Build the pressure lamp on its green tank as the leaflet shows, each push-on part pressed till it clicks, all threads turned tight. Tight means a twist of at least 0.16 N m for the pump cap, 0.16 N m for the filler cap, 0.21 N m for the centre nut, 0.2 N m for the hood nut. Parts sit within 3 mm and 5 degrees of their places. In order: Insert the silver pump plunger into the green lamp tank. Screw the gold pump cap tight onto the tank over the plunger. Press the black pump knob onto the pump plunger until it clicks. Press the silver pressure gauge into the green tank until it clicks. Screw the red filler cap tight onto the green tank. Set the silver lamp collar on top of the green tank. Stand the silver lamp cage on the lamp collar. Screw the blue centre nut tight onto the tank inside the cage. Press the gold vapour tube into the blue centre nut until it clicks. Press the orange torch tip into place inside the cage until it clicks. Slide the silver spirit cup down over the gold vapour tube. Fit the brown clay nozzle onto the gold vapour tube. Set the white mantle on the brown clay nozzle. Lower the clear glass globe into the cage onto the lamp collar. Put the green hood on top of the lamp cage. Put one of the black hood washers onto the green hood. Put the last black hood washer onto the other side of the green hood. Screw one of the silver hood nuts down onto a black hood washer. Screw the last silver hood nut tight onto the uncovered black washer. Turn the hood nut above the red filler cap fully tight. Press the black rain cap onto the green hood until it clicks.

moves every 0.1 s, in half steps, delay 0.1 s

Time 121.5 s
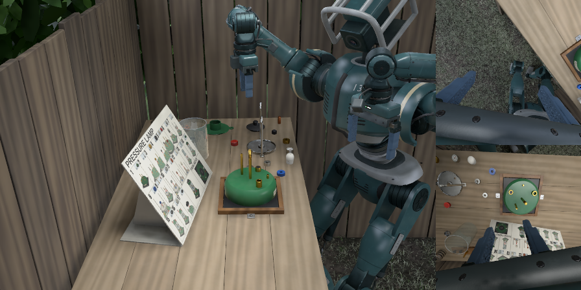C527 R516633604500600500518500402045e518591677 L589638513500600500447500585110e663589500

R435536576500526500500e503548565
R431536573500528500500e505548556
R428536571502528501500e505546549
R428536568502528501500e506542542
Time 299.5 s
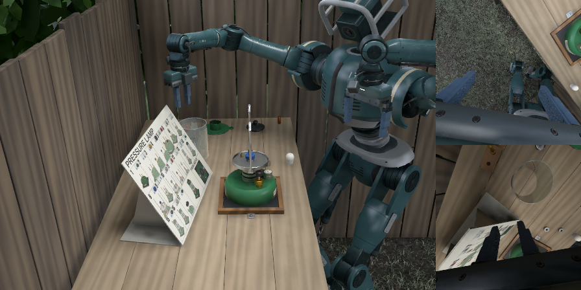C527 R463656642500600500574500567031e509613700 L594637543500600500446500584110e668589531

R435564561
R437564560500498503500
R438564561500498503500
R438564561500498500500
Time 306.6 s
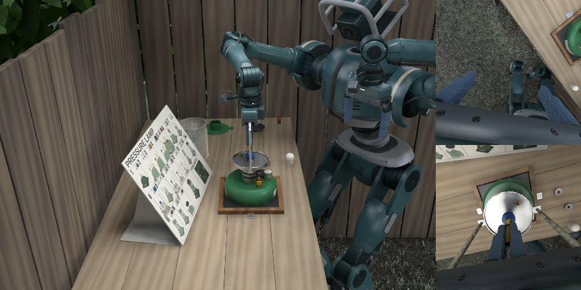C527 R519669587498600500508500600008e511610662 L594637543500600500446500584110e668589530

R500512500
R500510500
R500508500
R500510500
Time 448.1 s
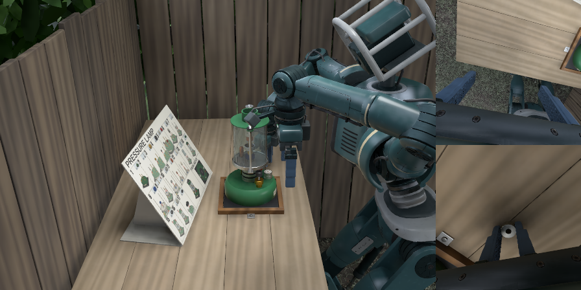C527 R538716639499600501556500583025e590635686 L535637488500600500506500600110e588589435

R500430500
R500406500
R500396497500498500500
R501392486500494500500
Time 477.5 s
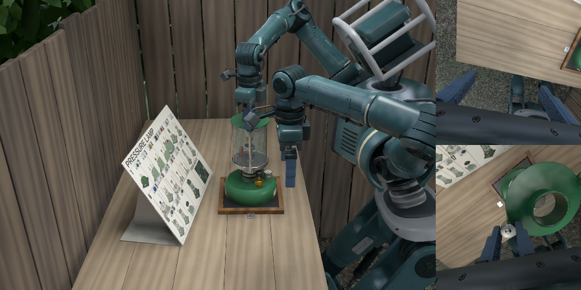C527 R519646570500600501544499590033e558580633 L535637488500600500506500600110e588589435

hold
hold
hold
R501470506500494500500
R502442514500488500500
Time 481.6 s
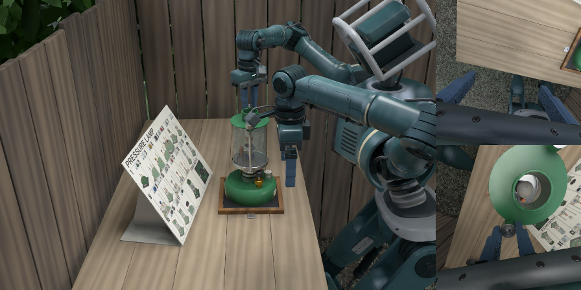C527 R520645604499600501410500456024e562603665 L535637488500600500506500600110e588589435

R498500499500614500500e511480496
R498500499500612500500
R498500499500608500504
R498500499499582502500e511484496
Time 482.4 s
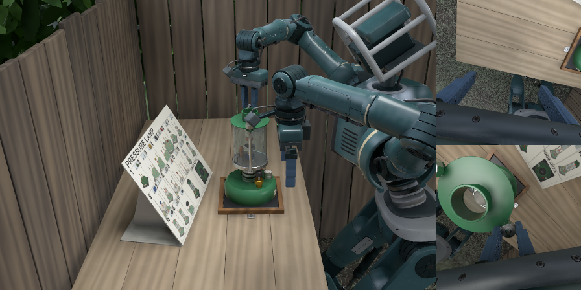C527 R520645604500600501423499563024e565598664 L535637488500600500506500600110e588589435

R498500499499538502500
R498500499499538502500
R498500499500538500500
R498500499500536500500e505488496
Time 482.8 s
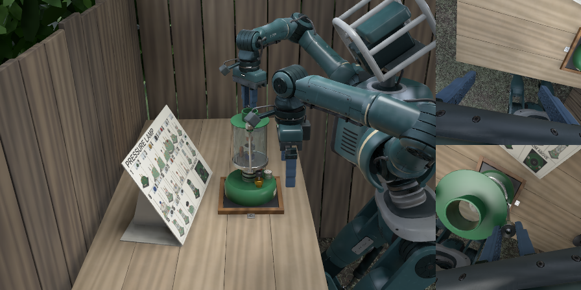C527 R520645604499600501444499583025e566597664 L535637488500600500506500600110e588589435

R498500499500536500500
R498500499500538500500
R498500499500538500500
R498500499500538500500
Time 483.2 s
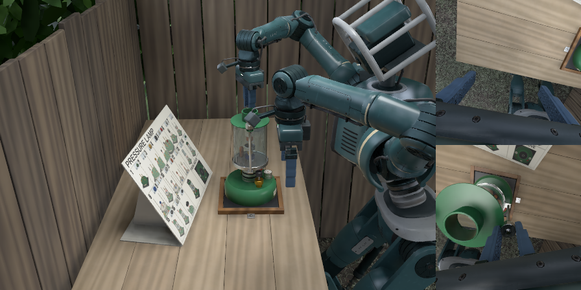C527 R520645604500600501471499596024e567594663 L535637488500600500506500600110e588589435

R498500499500538500500
R500500500500488500500
hold
hold
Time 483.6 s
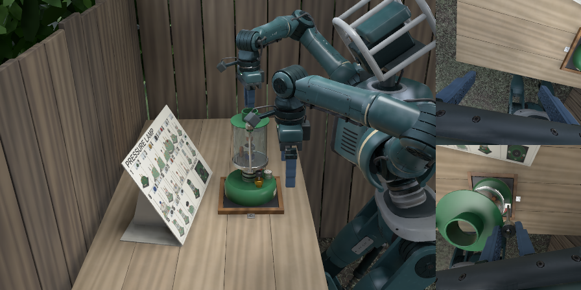C527 R520645604500600501474499597025e567594663 L535637488500600500506500600110e588589435

hold
hold
R500500500500512500492
R500500500500524500500
R500500500500518500500
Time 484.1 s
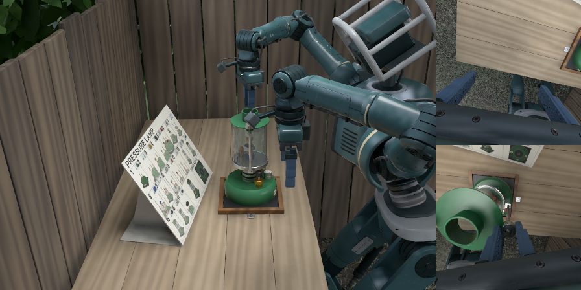C527 R520645604500600501476499597024e567595663 L535637488500600500506500600110e588589435

R500500500500508500500
hold
hold
hold
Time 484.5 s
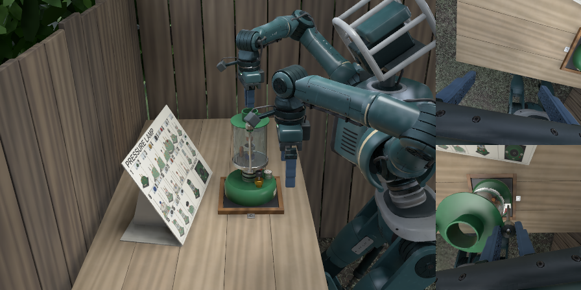C527 R520645604500600501484499599024e567594663 L535637488500600500506500600110e588589435

hold
R500500500500508500500
R500500500500516500500
R500500500500520500500
R500500500500520500500e505490496
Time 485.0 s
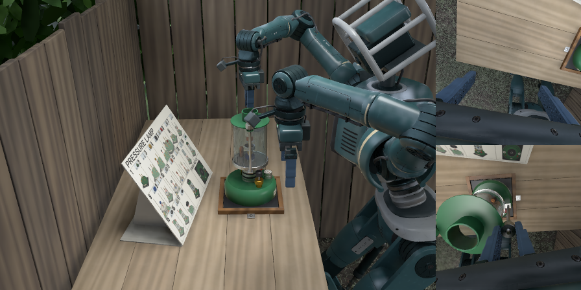C527 R520645604500600501490499600024e567594663 L535637488500600500506500600110e588589435

hold
hold
hold
R500500500500512500500
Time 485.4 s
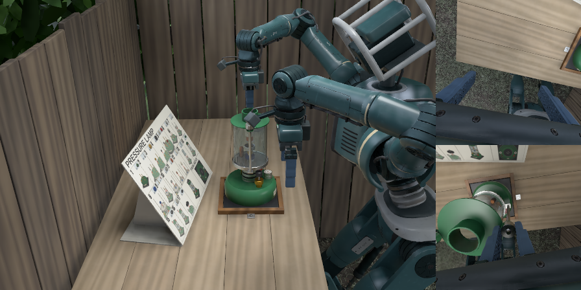C527 R520645604500600501497499600024e568593662 L535637488500600500506500600110e588589435

R500500500500520500500
hold
R500500500500506500500
hold
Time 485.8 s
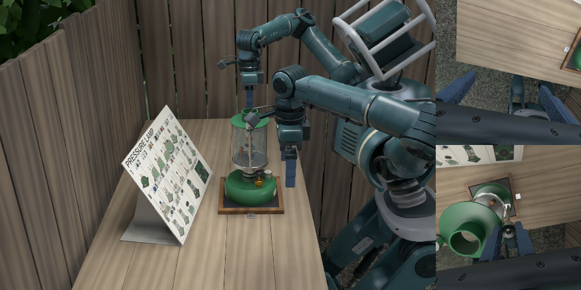C527 R520645604500600501505499600024e568593662 L535637488500600500506500600110e588589435

hold
R500500500500502500510
hold
hold
hold
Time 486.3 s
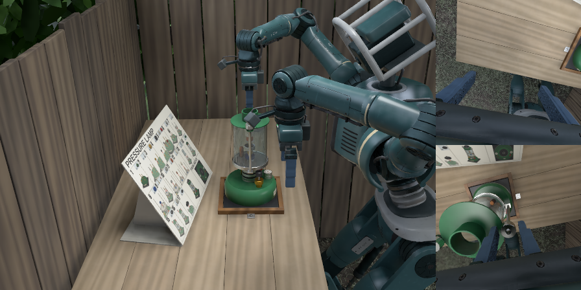C527 R520645604500600501506499600034e568593662 L535637488500600500506500600110e588589435

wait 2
R500468500
R501440506
R505454536
R509490570500500500510
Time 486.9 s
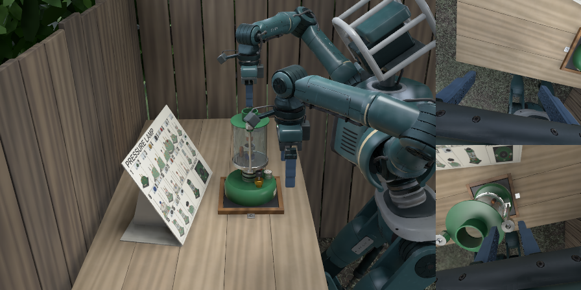C527 R520639604500600501506499600034e569591662 L535637488500600500506500600110e588589435

R511522591e543538553
R510540596e547546554
R511548594e546554552
R513552595e545560550
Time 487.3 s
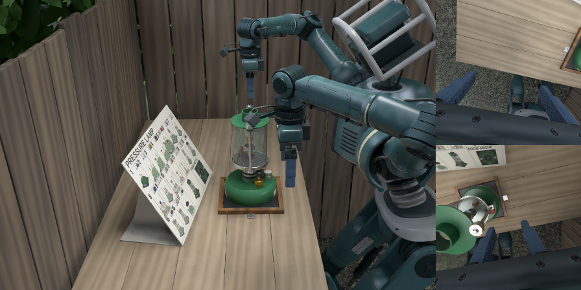C527 R522641622499600501506499600044e578598672 L535637489500600500506500600110e588589435

R513550595e546560542
R511550594e545560537
R511548594e544560531
R513550595e543560526
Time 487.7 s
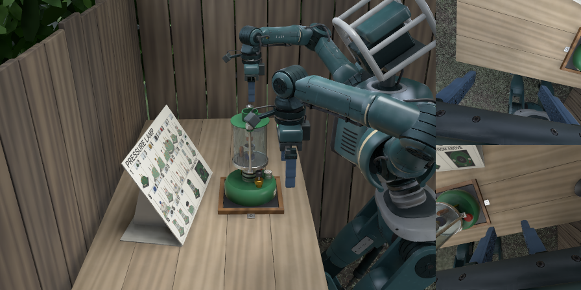C527 R525654645500600501506499600044e590615683 L535637488500600500506500600110e588589435

R511550594e543556520
R511550594e536554515
R511548594e536552512
R513548595502502501500
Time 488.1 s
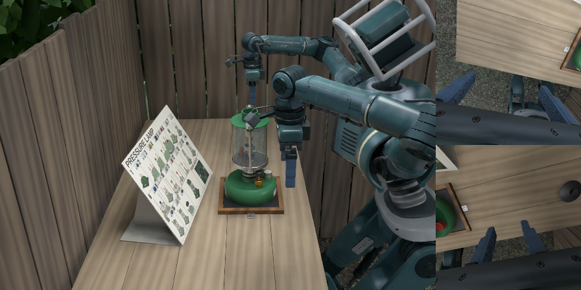C527 R527664666500600501506499600044e599627687 L535637488500600500506500600110e588589435

R512550597
R510550596
R511548594501500498500
R511548594
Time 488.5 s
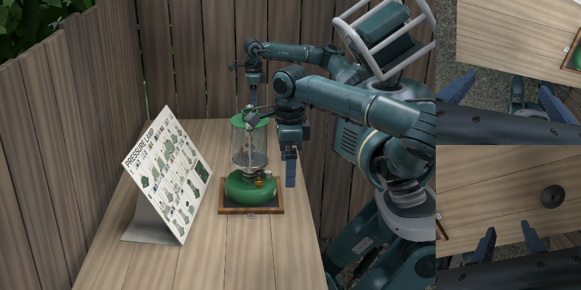C527 R529674685499600501507499600044e603633688 L535637488500600500506500600110e588589435

R511548594
R513550595
R511550594502502501500
R508548584
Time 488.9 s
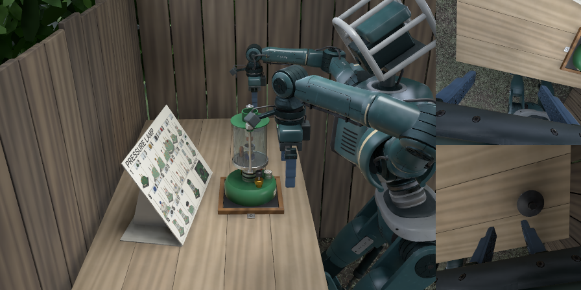C527 R531684705501600501507499600044e604635688 L535637488500600500506500600110e588589435

R507552560
R503554532
R500552513
R499548504
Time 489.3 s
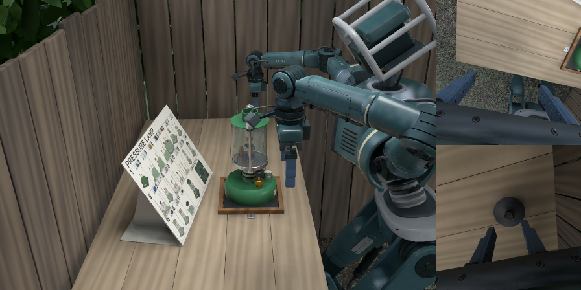C527 R533696719501600501507499600044e601634688 L535637488500600500506500600110e588589435

R497530500
R498510499
hold
hold
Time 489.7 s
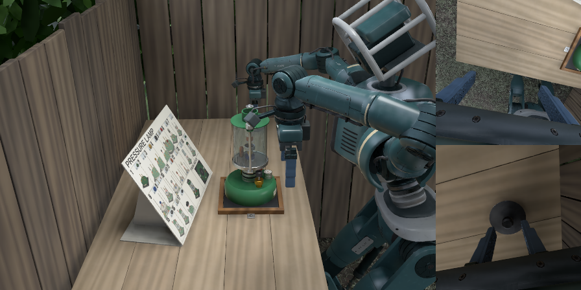C527 R533703719500600501507499600044e600634688 L535637488500600500506500600110e588589435

R501518498
R501536496500500500487e496508502
R500538497e494508501
R498526499e492504501
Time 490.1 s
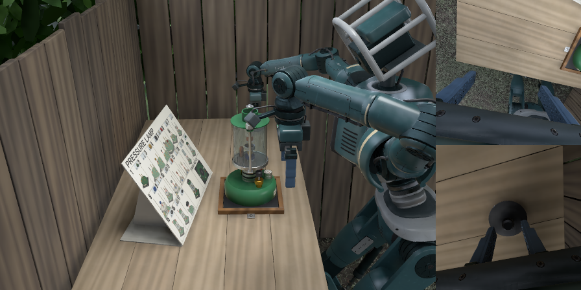C527 R533707719500600501507499600040e600635688 L535638488500600500506500600110e588589435

R500512500e494500501
Re499500502
hold
R500500500500500500479
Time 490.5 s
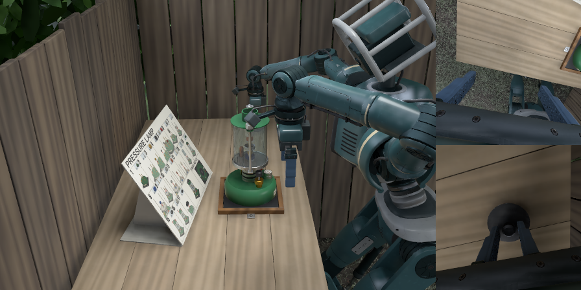C527 R533710719500600501507499600031e599635687 L535637488500600500506500600110e588589435

hold
hold
hold
hold
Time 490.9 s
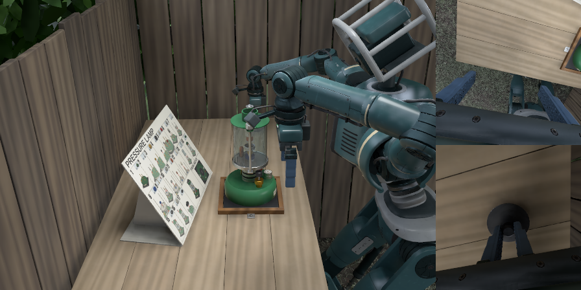C527 R533710719500600501507499600020e599635687 L535637488500600500506500600110e588589435

hold
R499470489
R498440476
R495424454
R493420434
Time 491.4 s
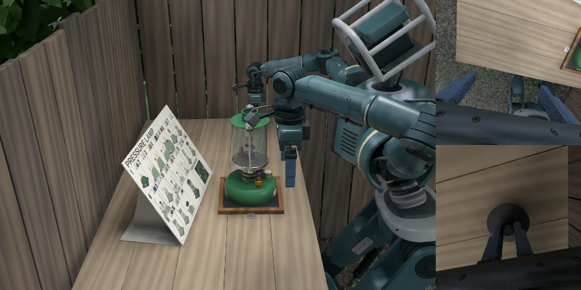C527 R533704716500600501507499600020e602636688 L535637488500600500506500600110e588589435

R491420426
R491420426
R490420424
R491420423
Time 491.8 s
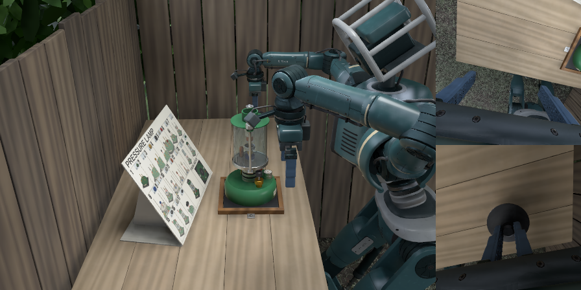C527 R531686702500600502508498600020e606636688 L535637488500600500506500600110e588589435

R491420423
R490420422
R488420423
R490422424
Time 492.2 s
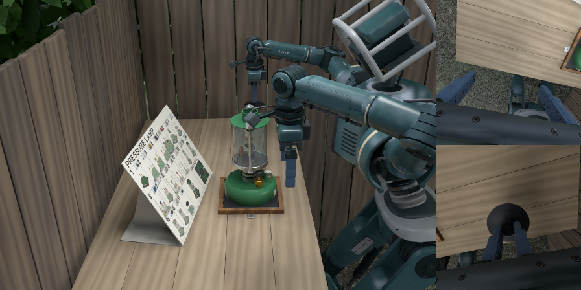C527 R529669685499600502508498600020e603633688 L535637488500600500506500600110e588589435

R491422423
R491424420e464454490
R490430414
R490436412
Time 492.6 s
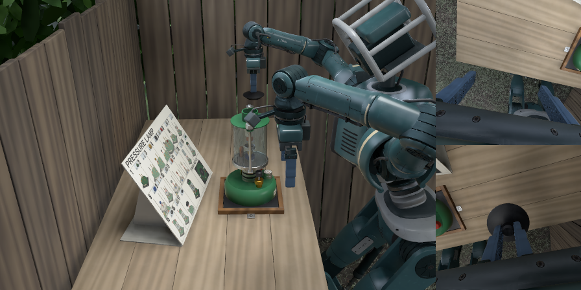C527 R527650666499600502508498600020e593623685 L535637488500600500506500600110e588589435

R489442409
R487446405
R487454402
R488460397e454446465
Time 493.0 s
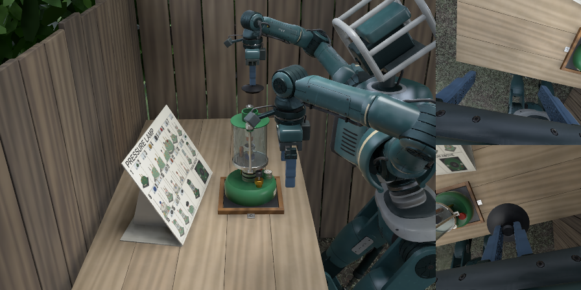C527 R526639648500600502508498600020e586615682 L535637488500600500506500600110e588589435

R489468396e455446460
R487474395e453450456
R487480392e449454451
R487484392e450456447
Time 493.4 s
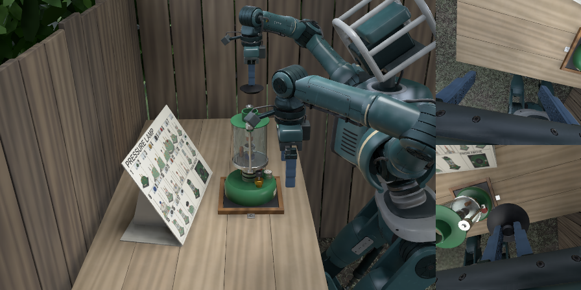C527 R523632625500600502508498600020e575603673 L535637488500600500506500600110e588589435

R487484392e451458440
R487484395e453462434
R488486397e457464432
R487488405
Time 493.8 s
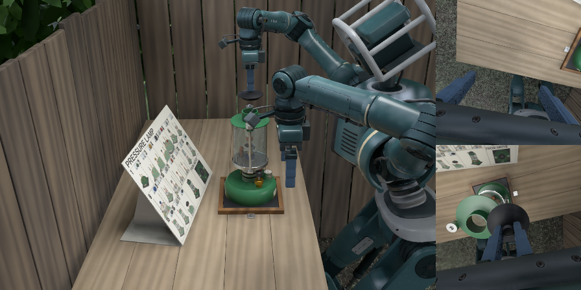C527 R521629602500600502508498600020e564594660 L535638488500600500506500600110e588589435

R491506433
R497524465
R500522490
hold
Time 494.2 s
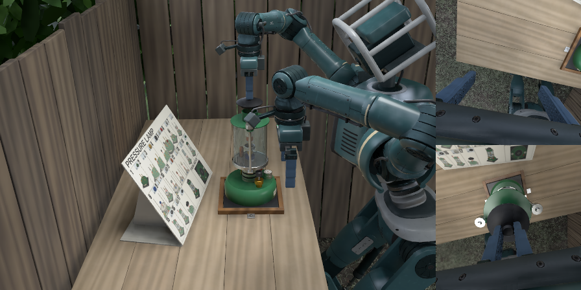C527 R519630587500600501508499600020e558590650 L535637488500600500506500600110e588589435

hold
hold
R499502502
R498504503
R499508502
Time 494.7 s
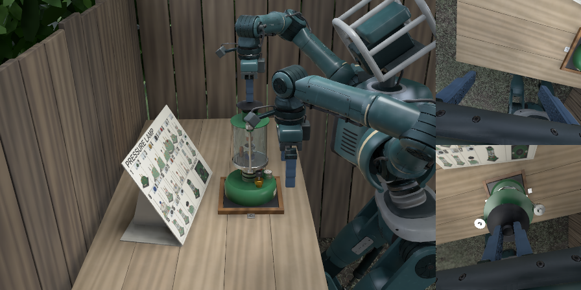C527 R519631587500600501508499600020e558591650 L535637488500600500506500600110e588589435

R499510502
R500510500
R500510500
R502510501
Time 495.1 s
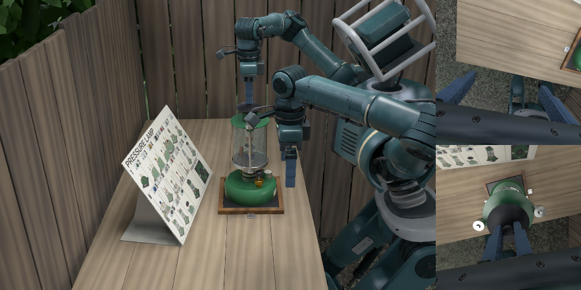C527 R519633587500600501508499600020e557592650 L535637488500600500506500600110e588589435

R502512501
R502514501
R500510500
R502510501
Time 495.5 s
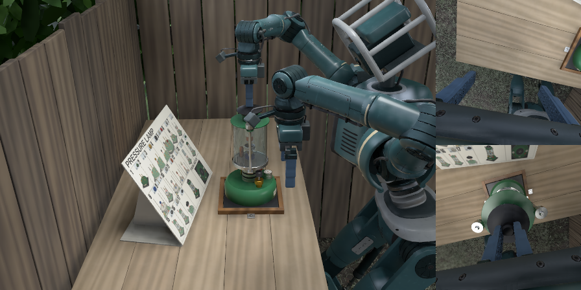C527 R519635587499600501508499600020e557592651 L535637488500600500506500600110e588589435

R500512503
R500516503
R500520503
R500520503
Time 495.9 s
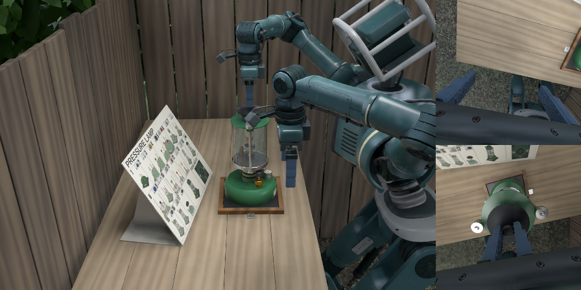C527 R519636587499600501507500600020e557593651 L535637488500600500506500600110e588589435

R500520503
hold
hold
R500508503
R502498501
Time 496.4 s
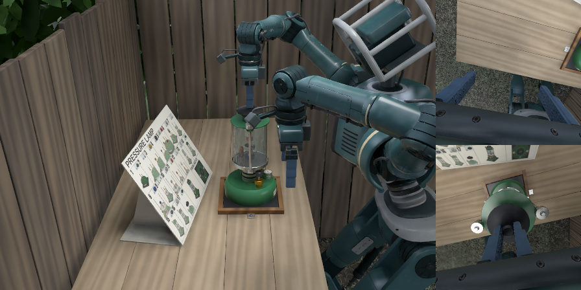C527 R519636587498600501507499600020e557593651 L535638488500600500506500600110e588589435

R502496501
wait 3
R500500500500500500500
hold
hold
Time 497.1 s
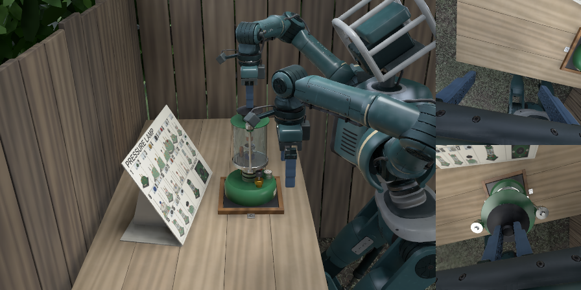C527 R519636587499600501507499600020e557593651 L535637488500600500506500600110e588589435

hold
R500500500500500500511
hold
hold
hold
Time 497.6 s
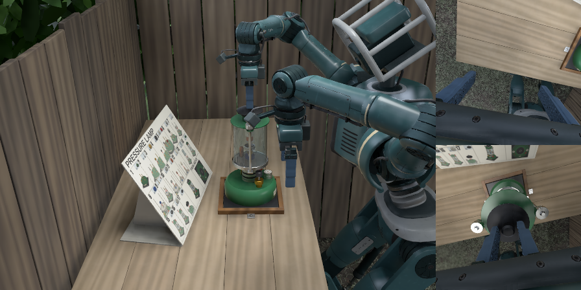C527 R519636587499600501507499600031e557593651 L535637488500600500506500600110e588589435

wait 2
R502468501
R506442509500500500529
R522454540
R539482575
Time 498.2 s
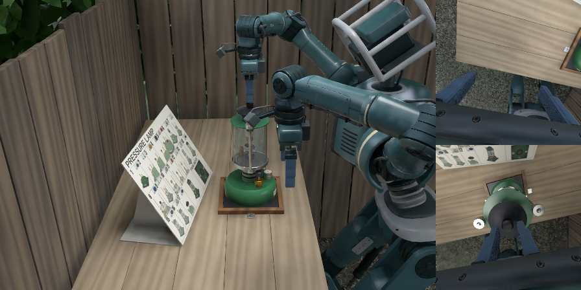C527 R520629587499600501507499600035e558591651 L535637488500600500506500600110e588589435

R548498592
R550504593
R548504589e563534566
R544502584e562532555
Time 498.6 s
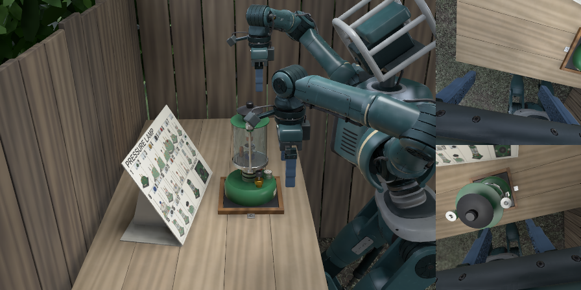C527 R530628608499600500508500600060e572598669 L535637488500600500506500600110e588589435

R533490558
R517478528
R504480508e510488497
hold
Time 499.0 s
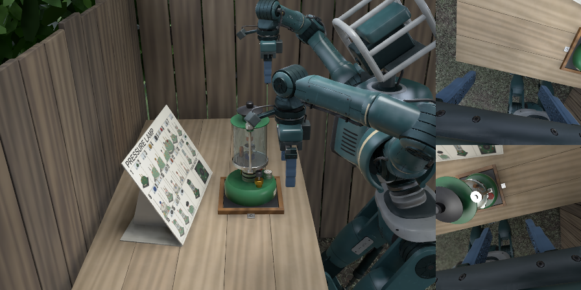C527 R536625618499600500508500600060e578601673 L535637489500600500506500600110e588589435

hold
hold
hold
R500500500
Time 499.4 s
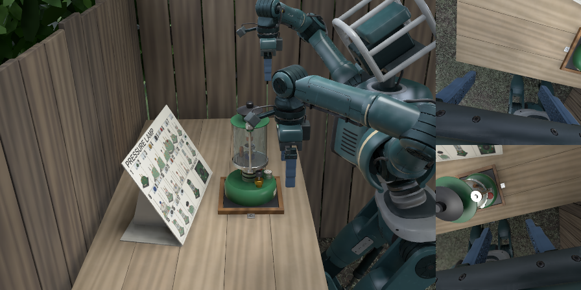C527 R536624619499600501508499600060e579599673 L535637488500600500506500600110e588589435

hold
hold
hold
hold
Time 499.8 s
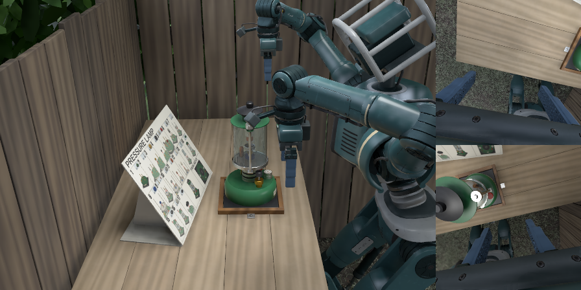C527 R536624619499600501508499600060e579599673 L535637488500600500506500600110e588589435

hold
hold
hold
hold
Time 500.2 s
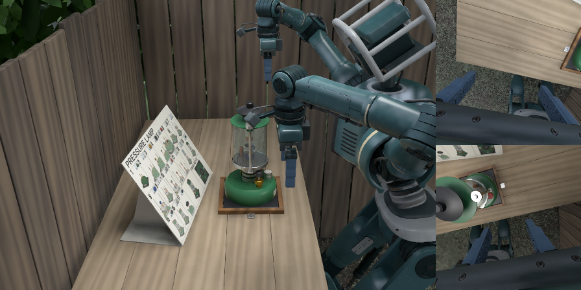C527 R536624619499600501508499600060e579599673 L535637488500600500506500600110e588589435

done
